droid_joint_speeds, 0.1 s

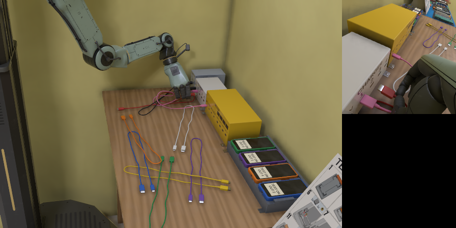R joints -32 21 72 -35 -95 125, 613 181 33, 31 11 -95, 3 -99 -10, 0, tips 22 47 130, 25 64 131, 8 52 85, -13 49 76. Torso joints 730. Base. Camera 158 -1333 830, 22 84 -49, 97 -22 5

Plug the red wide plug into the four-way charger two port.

[0.00, -0.01, 0.02, 0.00, -0.01, 0.00, 1.00, 0.000, 0.000, 0.000, 0.000, 0.000, 0.000, 0.000, 0.000, 0.000, 0.000, 0.000, 0.000, 0.000, 0.000, 0.000, 0.00]
